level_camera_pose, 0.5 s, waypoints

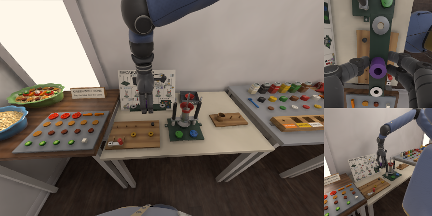R -68 347 399, -1 100 1, 5 1 -100, 30, tips 0 -26 176, 15 26 178, -15 27 178. Head 8 42. Camera 586, 0 67 74, 100 0 0
R483587350499600501505501400030t500500500i500500500m500500500 E500500

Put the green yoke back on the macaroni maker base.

R517566361500600500505500400016t500518494i500487496m500486495
